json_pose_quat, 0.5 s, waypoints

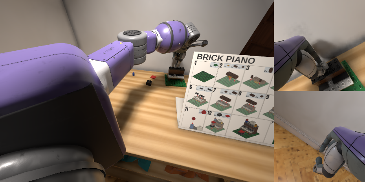R 454 -491 327, 1 0 -100, 76 -65 1, 7, tips 17 31 107, 18 63 108, 6 44 74, -10 40 66. L 704 473 98, 0 0 -100, -62 -78 0, 3, tips 15 -34 124, 16 -59 125, 7 -45 64, -10 -42 56. Base. Head 60 40. Camera 171 73 392, 38 66 -64, 87 -50 0
{"right": {"position": [0.454, -0.491, 0.327], "rotation": [0.002, 0.908, 0.420, 0.002], "gripper": 0.007, "thumb": [0.017, 0.031, 0.107], "index": [0.018, 0.063, 0.108], "middle": [0.006, 0.044, 0.074], "ring": [-0.010, 0.040, 0.066]}, "left": {"position": [0.704, 0.473, 0.098], "rotation": [0.002, -0.944, 0.330, 0.000], "gripper": 0.003, "thumb": [0.015, -0.034, 0.124], "index": [0.016, -0.059, 0.125], "middle": [0.007, -0.045, 0.064], "ring": [-0.010, -0.042, 0.056]}, "base": [0.000, 0.000, 0.000], "head": [1.046, 0.700]}

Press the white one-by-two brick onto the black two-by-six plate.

{"right": {"gripper": 0.006, "thumb": [0.017, 0.032, 0.106], "ring": [-0.010, 0.040, 0.065]}, "left": {"position": [0.704, 0.474, 0.084], "rotation": [0.002, -0.944, 0.330, 0.002], "gripper": 0.000, "thumb": [0.018, -0.052, 0.118], "index": [0.019, -0.040, 0.118], "middle": [0.007, -0.045, 0.063], "ring": [-0.010, -0.043, 0.056]}}
